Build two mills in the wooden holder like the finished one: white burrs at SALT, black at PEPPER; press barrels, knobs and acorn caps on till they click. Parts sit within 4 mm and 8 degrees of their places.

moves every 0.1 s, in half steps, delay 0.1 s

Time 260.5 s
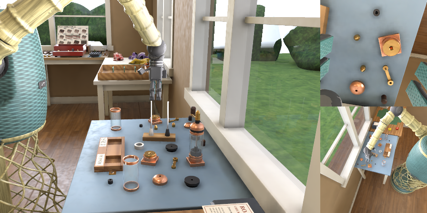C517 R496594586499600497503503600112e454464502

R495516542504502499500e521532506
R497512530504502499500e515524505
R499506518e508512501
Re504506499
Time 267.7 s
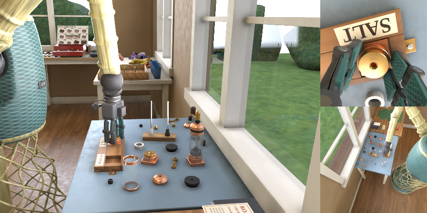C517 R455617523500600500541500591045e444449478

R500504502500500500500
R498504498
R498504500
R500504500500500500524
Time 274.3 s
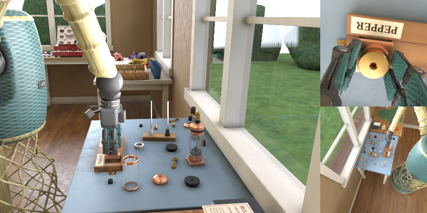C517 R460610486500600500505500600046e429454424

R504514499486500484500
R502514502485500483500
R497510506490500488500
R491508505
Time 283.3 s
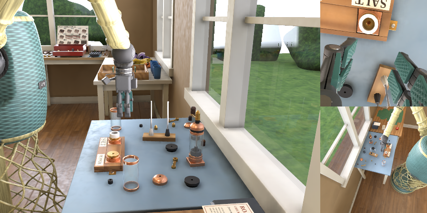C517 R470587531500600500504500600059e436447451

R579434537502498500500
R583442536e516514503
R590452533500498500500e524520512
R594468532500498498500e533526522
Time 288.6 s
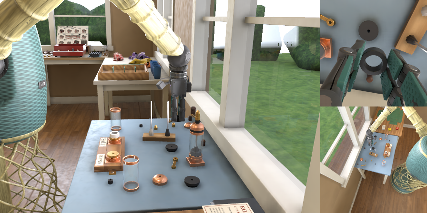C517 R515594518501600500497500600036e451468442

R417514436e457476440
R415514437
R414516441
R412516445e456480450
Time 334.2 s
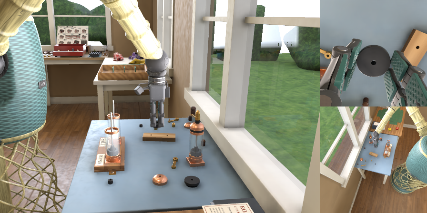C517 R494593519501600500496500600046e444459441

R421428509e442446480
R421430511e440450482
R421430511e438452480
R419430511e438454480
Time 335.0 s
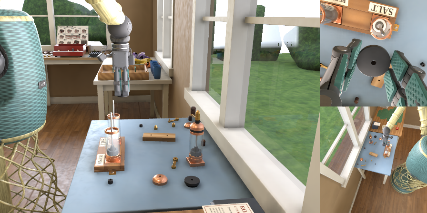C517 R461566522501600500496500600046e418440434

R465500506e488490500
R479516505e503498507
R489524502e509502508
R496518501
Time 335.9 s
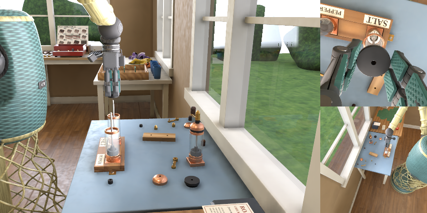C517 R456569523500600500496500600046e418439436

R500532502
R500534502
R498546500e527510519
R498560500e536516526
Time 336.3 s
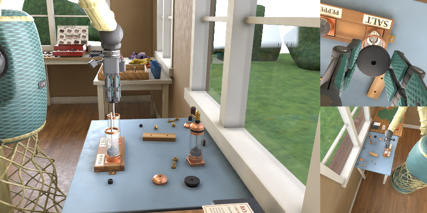C517 R456576523500600500496500600046e423440440

R500560500e536514530
R500550500e530510529
R500534502e521508522
R500520500e512504512
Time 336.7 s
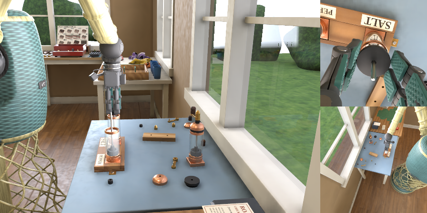C517 R456588523500600500496500600046e430443446

R500508500e505502505
hold
hold
R500502500500500500523
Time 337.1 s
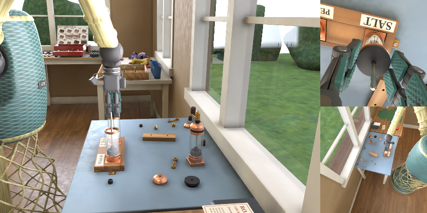C517 R456590523500600500496500600046e430443446

hold
hold
R500500502
hold
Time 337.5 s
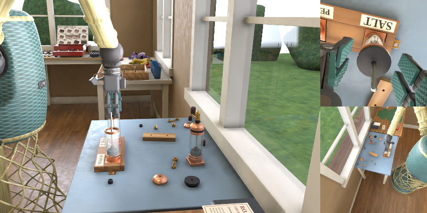C517 R456590523500600500496500600070e430444446

hold
R500488500
R500468500
R500444500e467486466
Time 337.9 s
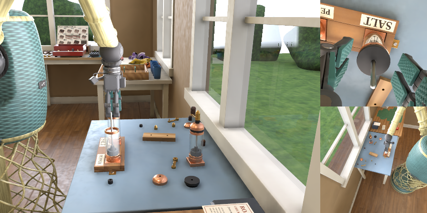C517 R456587523500600500496500600070e428443445

R502422500e455484454
R507420495e454488450
R514434486500498500500e463496451
R529456474500496500500
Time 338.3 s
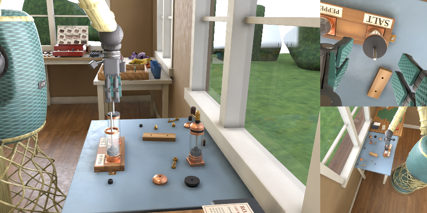C517 R457571522501600500496500600070e419440435

R543478460
R555502446500496502500
R567522436500494500500e516540452
R572538431500494500500e522546453
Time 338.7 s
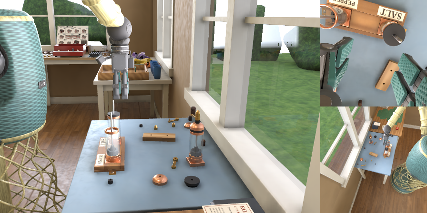C517 R469570511500600501492499600070e419446424

R574546429498492500500e525548460
R572550431498492498500e526548464
R572550431498492498500e524548465
R572550431498490498500e525548470
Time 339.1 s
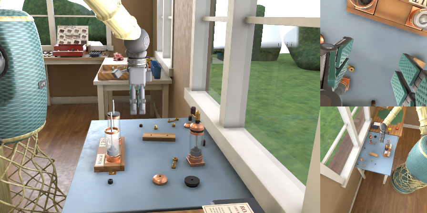C517 R485580496500600501487499599070e425457416

R573552429500490500500
R572552431500492500500
R572552431498492498500e524550478
R574550431498492498500e524552478
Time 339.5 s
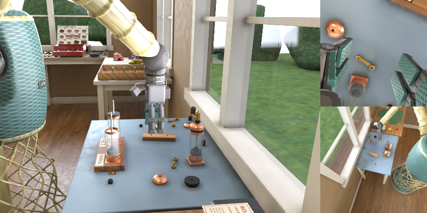C517 R500591481500600501480499598070e430468409

R574550431498492498500e524552480
R572552431500492498500e525552484
R572554433500492498500e527552486
R567554436498494498500e528552490
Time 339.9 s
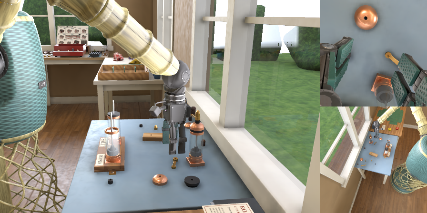C517 R516602466500600501474499597070e435480405

R562554443498496498500e527552494
R548550457498496498500e523544498
R529540474
R514526490
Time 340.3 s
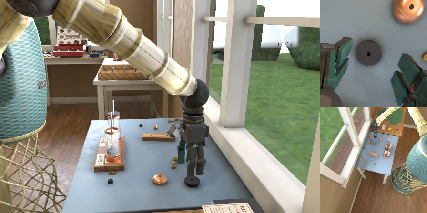C517 R527613456500600501472499596070e440489404

R506510499
hold
hold
hold
hold
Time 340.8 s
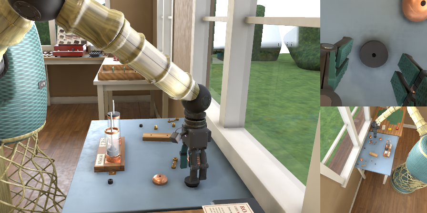C517 R527615456501600500472500596070e441490405

R498516502
R498530502500498500500
R500532500
R500524500
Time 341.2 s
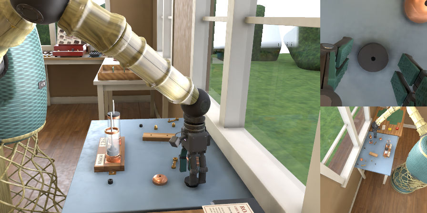C517 R527620456501600500471500596070e443492405

hold
R500502502
hold
R500500500500500500460
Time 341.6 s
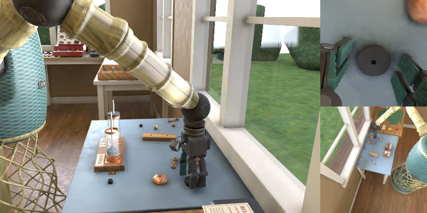C517 R527621456501600501471500596070e444493406

R498500500500500500460
R498500502500500500460
R500498502500500500460
R500498502500500500490
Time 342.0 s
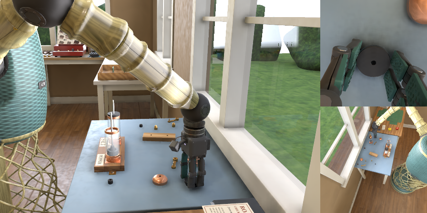C517 R527621456501600501471500596046e443493406

R500500500500500500490
R500500500500500500490
hold
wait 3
R495480503e491494492
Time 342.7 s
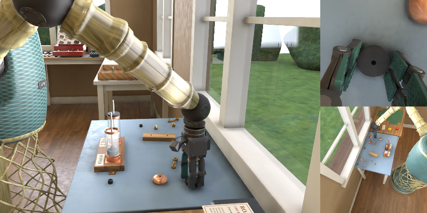C517 R527621456501600501471500596046e443493406

R489460506e482480489
R471438514e471462489
R454426521e460450487
R441420529e452444486
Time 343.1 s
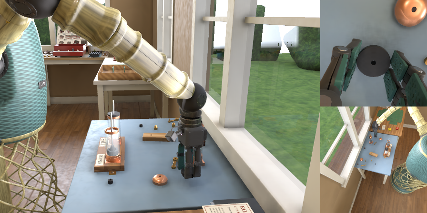C517 R522610458501600501471500596046e437486403

R432418531e450444486
R430422533e449446488
R427426535e447450487
R423428536e447454489
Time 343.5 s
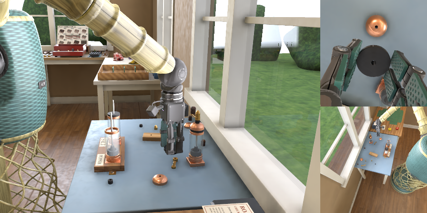C517 R507593465502600500471500596046e426474400

R421430538e447454489
R419434539e447458491
R419438539e448460494
R414442541e448462494
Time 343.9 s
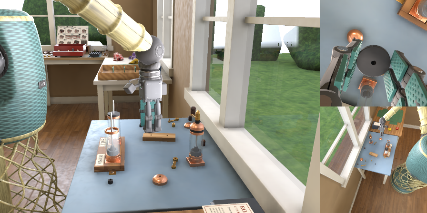C517 R489579473502600500471500596046e414464398

R412446542e450464496
R410452542e452468498
R412458542e456470499
R421470538e465476502
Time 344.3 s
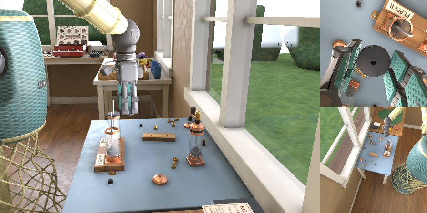C517 R470569481502600500471500596046e403456397

R434484532e475482504
R458500521e491490505
R478512513e504498503
R491512505
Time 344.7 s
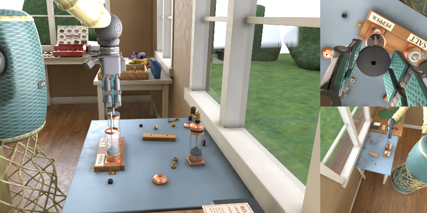C517 R460568486501600500471500596046e400454398

hold
hold
hold
R502512502
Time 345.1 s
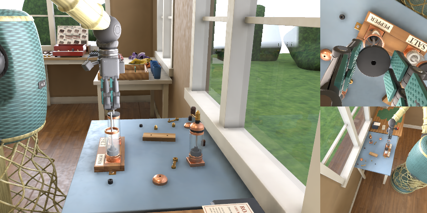C517 R460569486501600500471500596046e400454398

R502524502
R500530502
R500534500
R500548500e529512507
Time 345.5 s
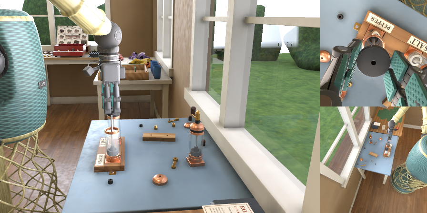C517 R460575486501600500470500596046e404455400

R500560502e537518508
R500560500e537516510
R500548500e531512511
R498534502e523508508
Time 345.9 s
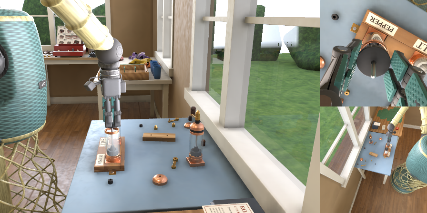C517 R460587486500600500471500596046e412458402

R498520502e513506506
R500510500
hold
hold
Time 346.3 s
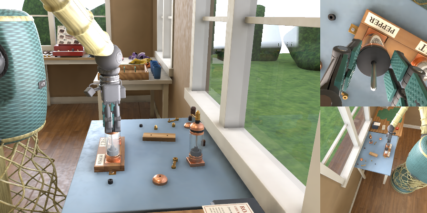C517 R460590486501600501471500596046e413459403

R500502500500500500523
hold
hold
hold
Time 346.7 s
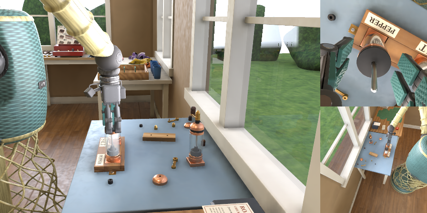C517 R460590486501600501471500596069e414459403

R500488502
R502470502
R502454502
R500442500e464488486
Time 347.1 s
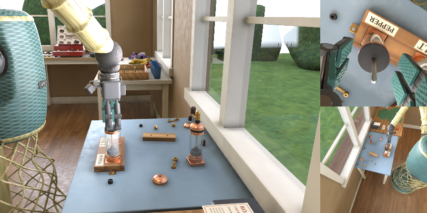C517 R460584486501600501471500596069e410457402

R504450501e472492487
R515468505e492496499
R535492508e518502513
R557512509e543508523
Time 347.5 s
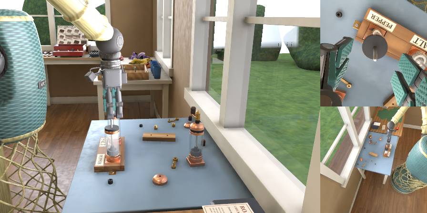C517 R464577487501600501471500596069e408456401

R576532508e560518530
R588546504e570526532
R590554495e568536527
R586558484e560540516
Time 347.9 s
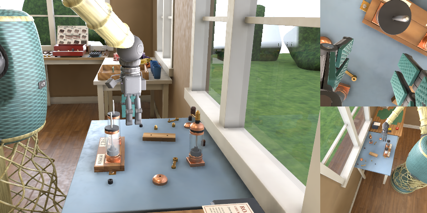C517 R482586487500600500471500596069e422461407

R575560466e546544504
R563560448e530546489
R550560431e516548474
R540560419498502498500e506546466
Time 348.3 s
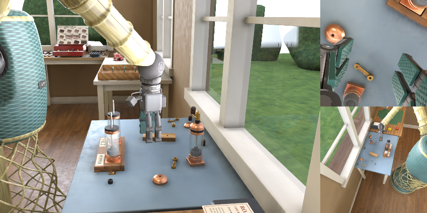C517 R496599477500600501471499596069e429471405

R532558418e500544464
R523554423
R516548438
R508538461
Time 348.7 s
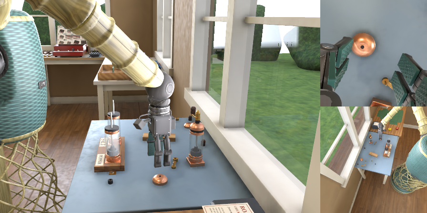C517 R501610461500600500471500596069e429480399

R503526482
R501510496
hold
hold
